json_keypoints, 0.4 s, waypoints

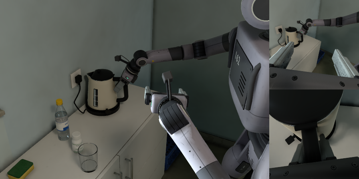R 601 -419 122, 55 -7 -83, -11 -99 1, 27. L 392 87 410, 9 -97 -23, -99 -8 -8, 94. Camera 433 923 916, 5 -86 -51, -100 -7 1
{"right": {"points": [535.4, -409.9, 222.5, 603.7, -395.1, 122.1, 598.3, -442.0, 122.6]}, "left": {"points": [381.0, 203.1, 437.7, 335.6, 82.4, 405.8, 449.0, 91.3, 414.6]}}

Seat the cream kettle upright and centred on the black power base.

{"right": {"points": [536.2, -410.0, 221.4, 606.0, -383.9, 121.0, 597.9, -453.7, 121.8]}, "left": {"points": [379.8, 204.0, 438.0, 334.5, 83.2, 406.1, 447.8, 92.2, 415.1]}}
